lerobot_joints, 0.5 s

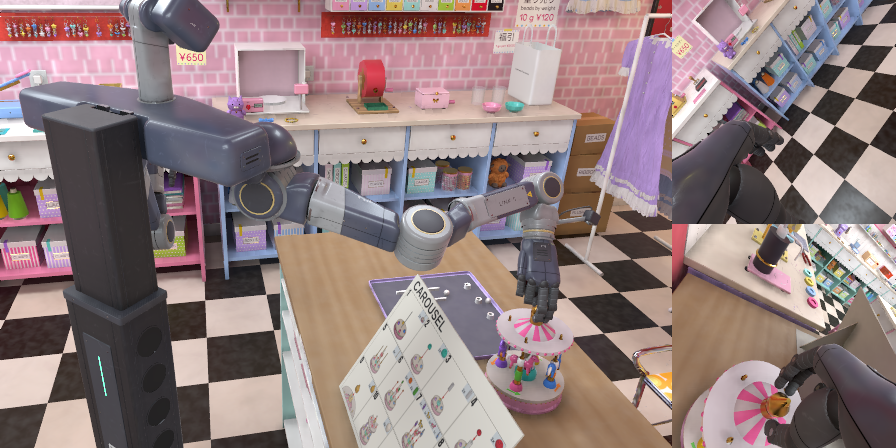R joints 69 80 -71 42 37 -115 117, 341 -685 202, 0 0 -100, -91 -41 0, 35, tips 15 22 124, 24 72 125, 6 72 125, -10 40 65, -22 40 57. L joints 21 27 11 122 1 -112 -9, 411 368 218, 0 0 -100, -92 -39 1, 96, tips 15 12 123, 21 -106 124, 4 -106 125, -13 -107 122, -28 -104 102. Torso joints 616. Base. Camera -703 -842 858, 77 47 -44, 53 -85 3
{"right_j1.pos": 69.2, "right_j2.pos": 80.1, "right_j3.pos": -71.3, "right_j4.pos": 42.0, "right_j5.pos": 37.0, "right_j6.pos": -114.8, "right_j7.pos": 117.5, "right_grip.pos": 36, "right_thumb_x.pos": 14.9, "right_thumb_y.pos": 22.0, "right_thumb_z.pos": 124.3, "right_index_x.pos": 23.8, "right_index_y.pos": 71.8, "right_index_z.pos": 125.3, "right_middle_x.pos": 6.1, "right_middle_y.pos": 71.9, "right_middle_z.pos": 125.3, "right_ring_x.pos": -10.3, "right_ring_y.pos": 39.9, "right_ring_z.pos": 64.7, "right_little_x.pos": -21.9, "right_little_y.pos": 39.9, "right_little_z.pos": 57.4, "left_j1.pos": 20.9, "left_j2.pos": 26.9, "left_j3.pos": 11.1, "left_j4.pos": 122.4, "left_j5.pos": 0.8, "left_j6.pos": -112.5, "left_j7.pos": -8.7, "left_grip.pos": 100, "left_thumb_x.pos": 15.0, "left_thumb_y.pos": 12.0, "left_thumb_z.pos": 123.1, "left_index_x.pos": 21.1, "left_index_y.pos": -105.7, "left_index_z.pos": 124.2, "left_middle_x.pos": 4.0, "left_middle_y.pos": -106.2, "left_middle_z.pos": 125.3, "left_ring_x.pos": -12.6, "left_ring_y.pos": -106.9, "left_ring_z.pos": 121.5, "left_little_x.pos": -28.2, "left_little_y.pos": -104.4, "left_little_z.pos": 102.2, "t1.pos": 616.3, "forward.pos": 0.0, "left.pos": 0.0, "turn_left.pos": 0.0}

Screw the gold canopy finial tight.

{"right_j1.pos": 91.0, "right_j2.pos": 77.4, "right_j3.pos": -79.2, "right_j4.pos": 76.2, "right_j5.pos": 38.4, "right_j6.pos": -92.0, "right_j7.pos": 80.5, "right_grip.pos": 36, "right_thumb_x.pos": 14.9, "right_thumb_y.pos": 22.1, "right_thumb_z.pos": 124.3, "right_index_x.pos": 23.7, "right_index_y.pos": 71.9, "right_index_z.pos": 125.3, "right_middle_x.pos": 6.1, "right_middle_y.pos": 72.0, "right_middle_z.pos": 125.3, "right_ring_x.pos": -10.4, "right_ring_y.pos": 39.9, "right_ring_z.pos": 65.0, "right_little_x.pos": -21.0, "right_little_y.pos": 39.8, "right_little_z.pos": 59.0, "left_j1.pos": 20.9, "left_j2.pos": 26.9, "left_j3.pos": 11.1, "left_j4.pos": 122.3, "left_j5.pos": 0.8, "left_j6.pos": -112.4, "left_j7.pos": -8.7, "left_grip.pos": 100, "left_thumb_x.pos": 15.0, "left_thumb_y.pos": 12.0, "left_thumb_z.pos": 123.1, "left_index_x.pos": 21.1, "left_index_y.pos": -105.7, "left_index_z.pos": 124.2, "left_middle_x.pos": 4.0, "left_middle_y.pos": -106.2, "left_middle_z.pos": 125.3, "left_ring_x.pos": -12.6, "left_ring_y.pos": -106.9, "left_ring_z.pos": 121.5, "left_little_x.pos": -28.2, "left_little_y.pos": -104.4, "left_little_z.pos": 102.2, "t1.pos": 616.5, "forward.pos": 0.0, "left.pos": 0.0, "turn_left.pos": 0.0}
